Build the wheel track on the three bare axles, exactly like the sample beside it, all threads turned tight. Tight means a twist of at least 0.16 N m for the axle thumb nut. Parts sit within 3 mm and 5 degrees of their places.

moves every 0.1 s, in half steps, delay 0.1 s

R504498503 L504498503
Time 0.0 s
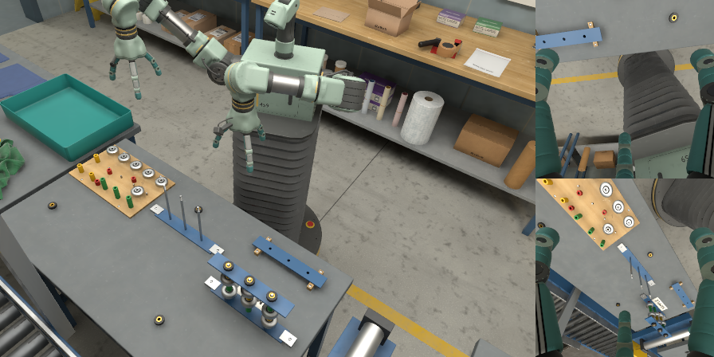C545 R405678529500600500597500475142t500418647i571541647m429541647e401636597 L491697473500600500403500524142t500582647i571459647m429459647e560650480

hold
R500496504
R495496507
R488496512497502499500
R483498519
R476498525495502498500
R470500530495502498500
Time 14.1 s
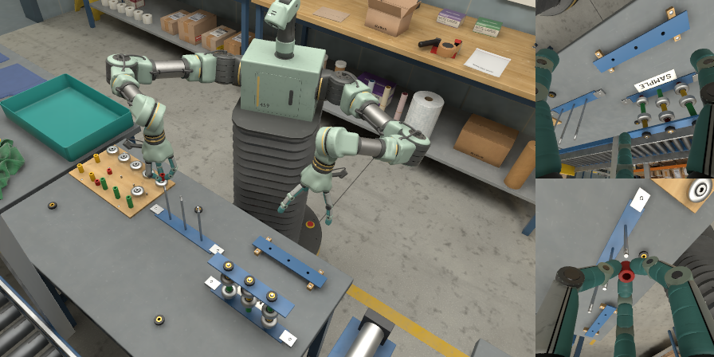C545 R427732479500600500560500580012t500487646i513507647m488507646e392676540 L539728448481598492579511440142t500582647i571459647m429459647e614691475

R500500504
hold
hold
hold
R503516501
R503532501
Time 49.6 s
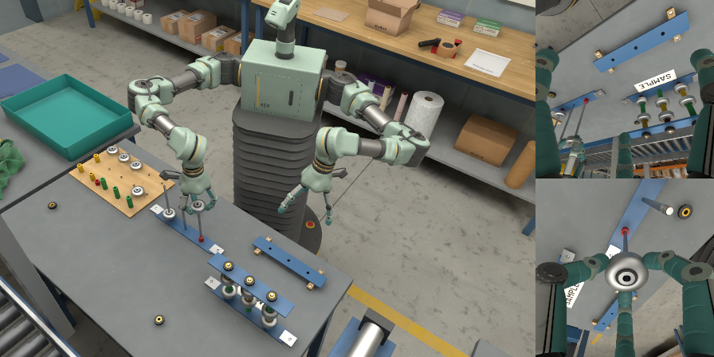C545 R456743456500600500560500580044t500472646i526516646m473516646e414682513 L539728448481598492579511440142t500582647i571459647m429459647e613691475

R491576491533500475500
R488578488536500474500
R488580488533500473500t500504499m511494496
R489582490531500476500
R490590494519500484500t500501500
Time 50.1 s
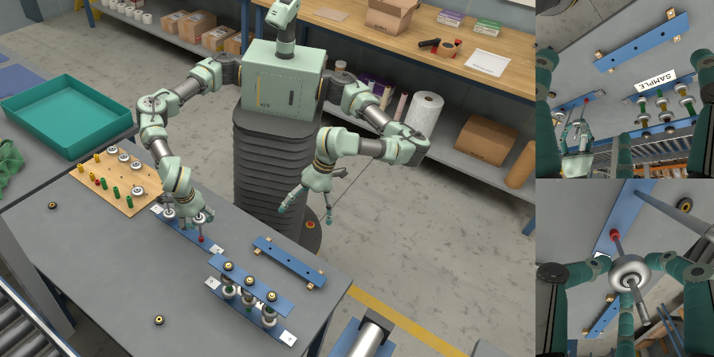C545 R456759455517596523558472577044t500476645i527518646m473518647e421694507 L539728448481598492579511440142t500582647i571459647m429459647e614691475

R494592496i487493496m512492496
R495582498t500502499i488491496m511491496
R495562498i489491496m510492496
R495534498498500501500t500498500i493494497m507495497
Rt500489502i500499499m499500499
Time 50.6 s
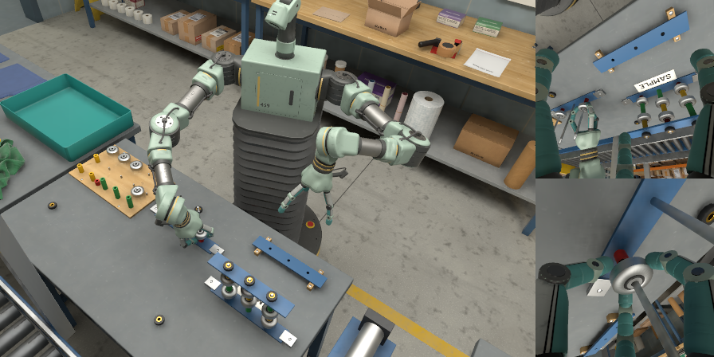C545 R455778455524592532555460574043t500477644i528518647m472517647e428707504 L539728448481598492579511440142t500582647i571459647m429459647e613691475

Rt500483502i506502500m494503500
Ri506502500m493503500
Ri506503500
Ri503502500m497501500
Ri501501500m499500500
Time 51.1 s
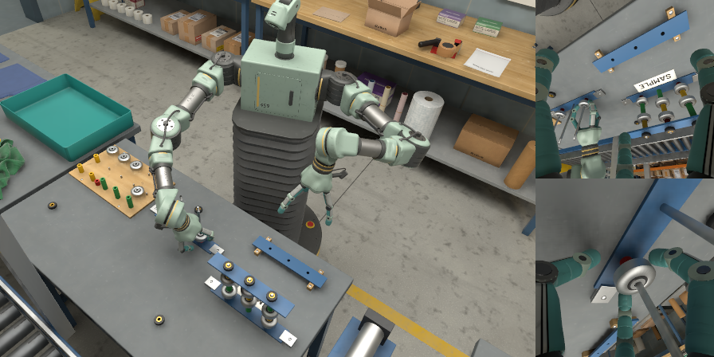C545 R454780454524592531555461574062t500461646i534519646m466520646e429708503 L539729447481598492579511440142t500582647i571459647m429459647e613691475

hold
hold
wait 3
R501498506
hold
hold
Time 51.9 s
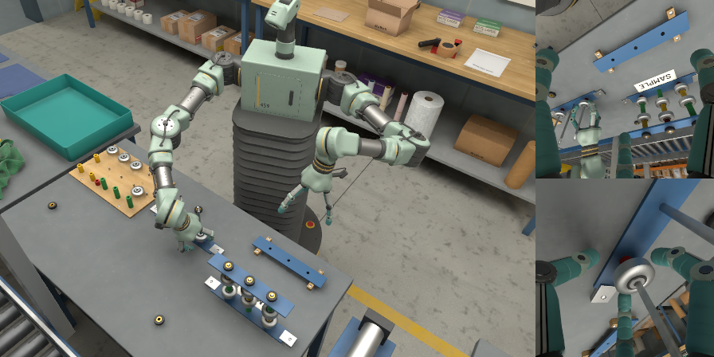C545 R455780454523592531555461574064t500460646i535520646m465520646e429708504 L539728448481598492579511440142t500582647i571459647m429459647e614691475

hold
R500476504
R500452504
R500416504
R500394504t500504500i497498500m503498500
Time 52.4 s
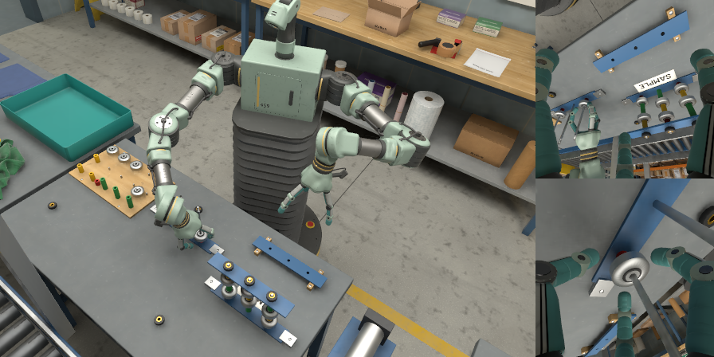C545 R455775454523592531555461574064t500460646i535520646m465520646e428706504 L539729447481598492579511440142t500582647i571459647m429459647e614691475

R500384504t500511500i490494500m510494500
R500390504t500511500i490494500m510494500
R501398506499500503500t500511500i490494500m510494500
R501400506497500504500t500501500i499499500m501500500
R494398510494500505500t500504499i495497498m505497498
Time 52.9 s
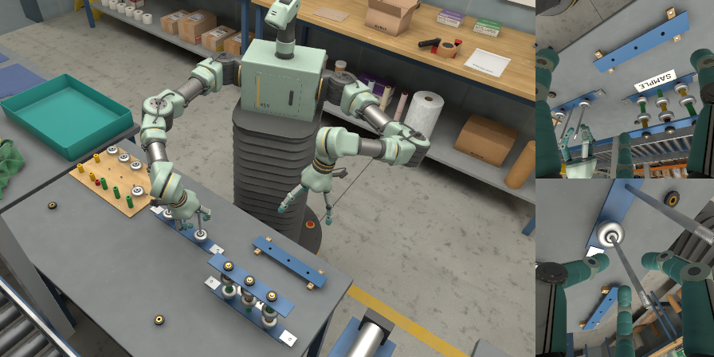C545 R455752454523593530556462574040t500473646i525514647m475514646e425691505 L539728448481598492579511440142t500582647i571459647m429459647e614691475

R483398515492500506500t500503500i497499500m503499500
R457404530490500507500i496498500
R431418546490500507500t500503501m502499501
R405446561488500508500t500501500i499499500m501500500
R391474568488500508500t500504499i495497498m506497498
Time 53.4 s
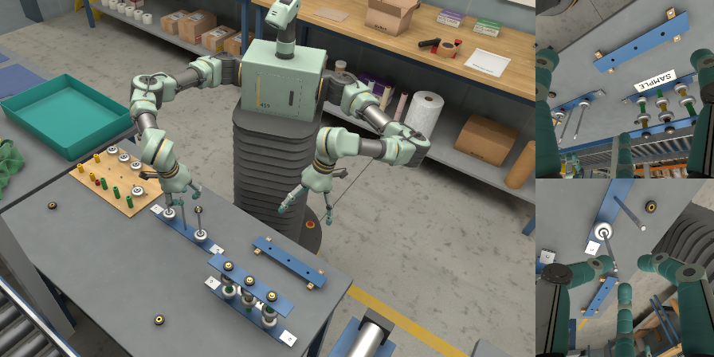C545 R446731459518595524557470576032t500477647i521512646m478513646e417677512 L539728447480598492579511440142t500582647i571459647m429459647e614691475

R385500571489500510500t500501500i499499500m501499500
R387516570487500511500t500504499i496497499m505497499
R391532568487500511500t500499501i501500501m499500501
R394542566487500511500
R398554565487500511500
